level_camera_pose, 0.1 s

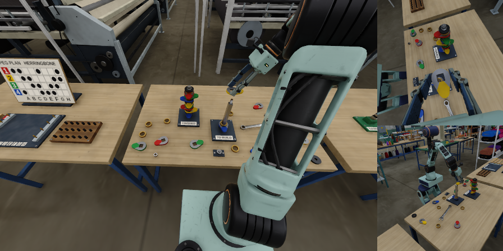R 214 361 518, -50 86 2, 4 0 100, 55. Base. Camera 1488, 0 78 62, 100 0 0
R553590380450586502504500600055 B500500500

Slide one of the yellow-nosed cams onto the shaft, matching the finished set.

R553591376450586502504500600051
